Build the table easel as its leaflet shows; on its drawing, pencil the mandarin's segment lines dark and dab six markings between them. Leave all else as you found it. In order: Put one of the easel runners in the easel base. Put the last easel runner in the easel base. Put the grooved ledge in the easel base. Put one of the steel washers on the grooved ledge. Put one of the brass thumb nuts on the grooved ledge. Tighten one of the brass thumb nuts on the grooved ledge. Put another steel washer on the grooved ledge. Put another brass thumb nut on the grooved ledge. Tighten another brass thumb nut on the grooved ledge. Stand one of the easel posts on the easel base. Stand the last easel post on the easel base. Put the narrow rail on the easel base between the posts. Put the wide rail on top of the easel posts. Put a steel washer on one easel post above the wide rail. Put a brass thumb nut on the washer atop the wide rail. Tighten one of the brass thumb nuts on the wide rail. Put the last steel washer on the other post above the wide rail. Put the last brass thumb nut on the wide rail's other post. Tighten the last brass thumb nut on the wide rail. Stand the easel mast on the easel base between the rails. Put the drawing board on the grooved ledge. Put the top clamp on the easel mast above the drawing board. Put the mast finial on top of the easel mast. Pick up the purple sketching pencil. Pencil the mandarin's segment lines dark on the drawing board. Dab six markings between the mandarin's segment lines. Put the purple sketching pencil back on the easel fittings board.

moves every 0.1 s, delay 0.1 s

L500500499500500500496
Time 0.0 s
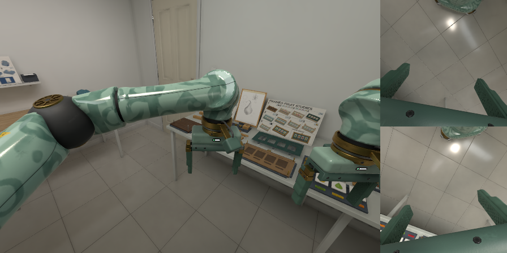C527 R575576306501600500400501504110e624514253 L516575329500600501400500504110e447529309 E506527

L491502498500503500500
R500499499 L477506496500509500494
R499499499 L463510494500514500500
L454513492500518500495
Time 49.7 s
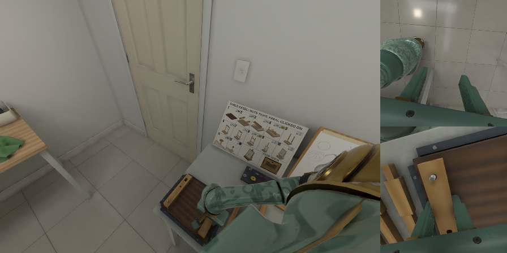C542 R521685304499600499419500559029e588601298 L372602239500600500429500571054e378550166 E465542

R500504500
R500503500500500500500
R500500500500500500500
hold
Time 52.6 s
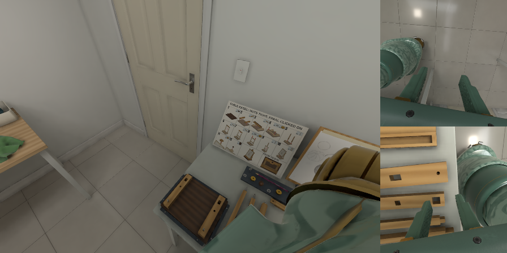C542 R567671247500600500457500410040e611581292 L372601239500600500429500571054e378550167 E465542

R550498507500463499500
R549498522500462499500
R548498529499462500497
R547498531499463500500
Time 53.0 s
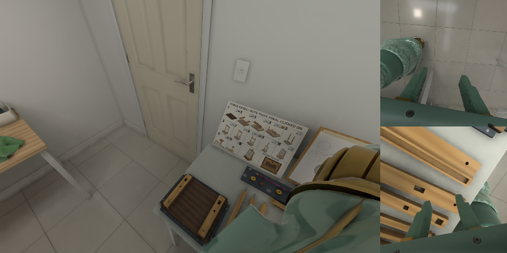C542 R588671251500600500512500401040e614570298 L372601239500600500429500571054e378550166 E465542

R546498531500463500500
R545500531500462500500
R546503530500462499500
R534509523500472499500
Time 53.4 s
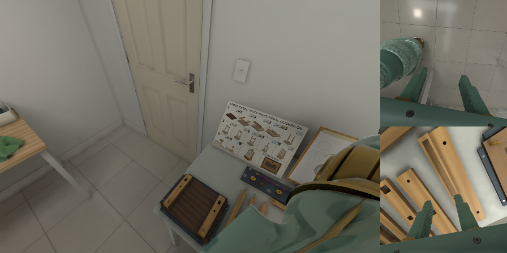C542 R608671264500600500563500422037e615557304 L372601239500600500429500571054e378550166 E465542

R517515512500486500500
R505513504500495500500
R502507501
hold
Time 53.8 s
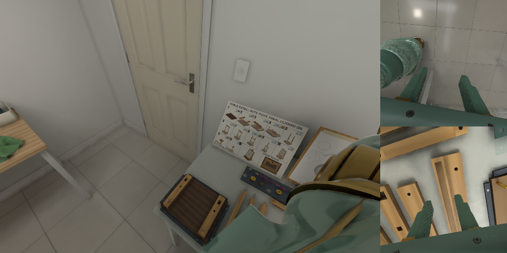C542 R615676269500600500577500437037e615557305 L372601239500600500429500571054e378550166 E465542

hold
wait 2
R499500499
hold
hold
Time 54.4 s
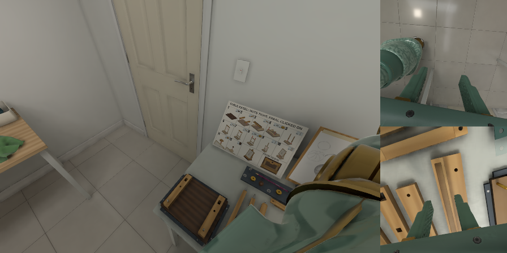C542 R615676269500600500577500436037e615557304 L372601239500600500429500571054e378550166 E465542

R501509499
R502518499500501501500e496517498
R501521499
R501520501
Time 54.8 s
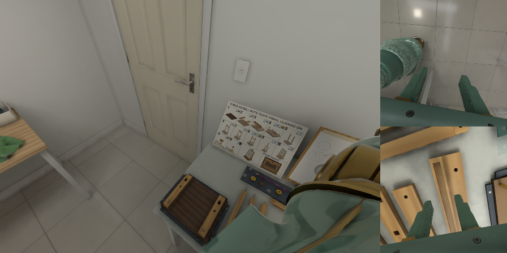C542 R615680269500600500577500436037e615561304 L372602239500600500429500571054e378550166 E465542

R501519499
R501517499
R500511500
hold
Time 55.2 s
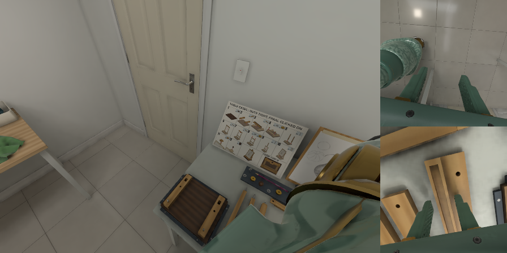C542 R615688269499600500577500436037e613569302 L372602239500600500429500571054e378550166 E465542

hold
hold
hold
R500500500500500500463
hold
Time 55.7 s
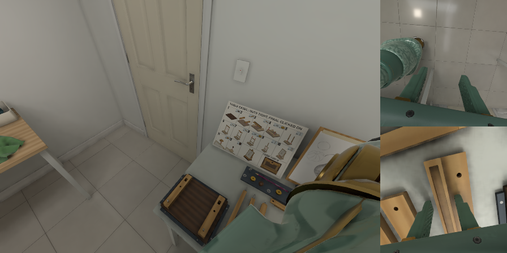C542 R615689269499600500577500436037e613569302 L372602239500600500429500571054e378550166 E465542

hold
hold
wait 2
R498484500500501500500
R492470502500504500500
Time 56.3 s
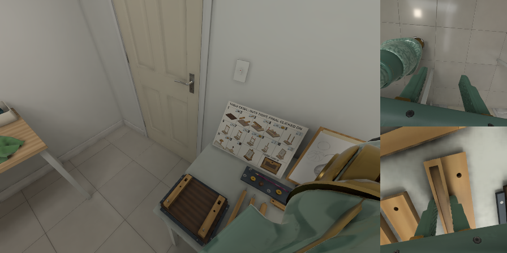C542 R615690269499600500577500436022e613569302 L372602239500600500429500571054e378550166 E465542

R476468507500510500500
R459475512500517500500
R450481514500521500500
R448485515500522501500
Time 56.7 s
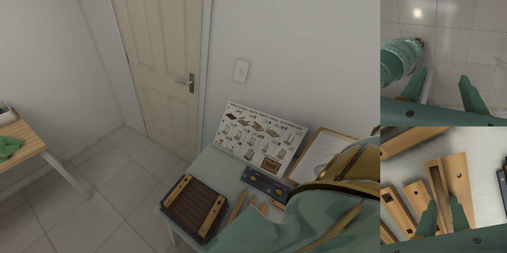C542 R606678272500600500566500425022e614559306 L372602239500600500429500571054e378550166 E465542

R447488515500521501500
R447488515500521501500
R447488515500521500500
R448488515500521500500
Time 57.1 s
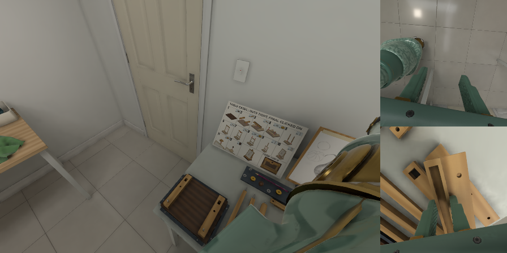C542 R583672278500600500540500408022e613558308 L372602239500600500429500571054e378550166 E465542

R448488515500521501500
R448488515500522501500
R447488515500522500500
R447488515500521500500e481525511
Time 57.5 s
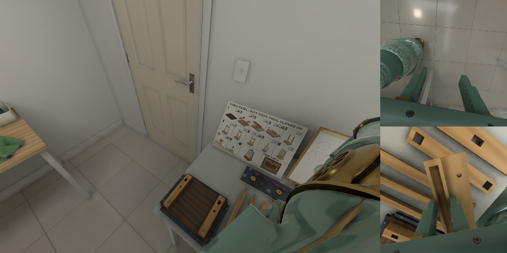C542 R561667285500600500509500400022e609564310 L372602239500600500429500571054e378550166 E465542

R448490518500521501500
R450493522500521501500
R453498527500521501500
R456503532500521501500
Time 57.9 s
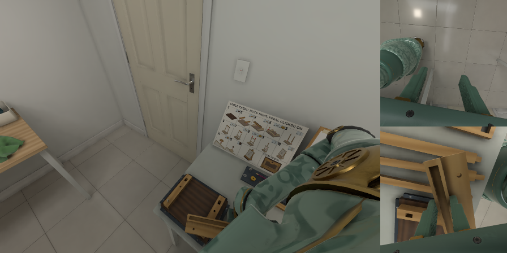C542 R539663293500600500477500403022e600574315 L372601239500600500429500571054e378550166 E465542

R459509537500521501500
R464512538500520501500
R475513529501515500500
R486511517501509500500
